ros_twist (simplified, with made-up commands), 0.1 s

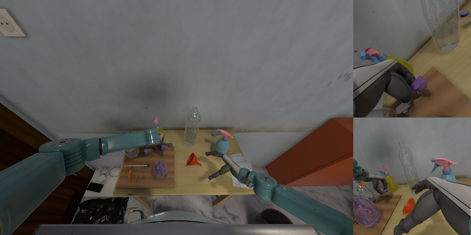R 342 -163 157, 6 85 -53, 100 -7 0, 96, tips 15 -12 123, 24 106 124, 6 106 126. L 480 97 99, -13 0 -99, -99 1 13, 17, tips 16 -28 124, 21 -61 125, 4 -61 126. Base. Head 0 46. Camera 104 0 743, 70 0 -72, 0 -100 0

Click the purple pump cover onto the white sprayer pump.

right_twist: {linear: {x: 0.000, y: 0.000, z: 0.000}, angular: {x: 0.00, y: 0.00, z: 0.00}}
right_gripper: {position: 0.096}
right_thumb: {thumb_x: 0.000, thumb_y: 0.000, thumb_z: 0.000}
right_index: {index_x: 0.000, index_y: 0.000, index_z: 0.000}
right_middle: {middle_x: 0.000, middle_y: 0.000, middle_z: 0.000}
left_twist: {linear: {x: 0.007, y: 0.221, z: 0.035}, angular: {x: 0.32, y: 0.22, z: -0.01}}
left_gripper: {position: 0.002}
left_thumb: {thumb_x: 0.000, thumb_y: 0.000, thumb_z: 0.000}
left_index: {index_x: 0.000, index_y: 0.000, index_z: 0.000}
left_middle: {middle_x: 0.000, middle_y: 0.000, middle_z: 0.000}
cmd_vel: {linear: {x: 0.000, y: 0.000}, angular: {z: 0.00}}
head: {pan: 0.00, tilt: 0.00}
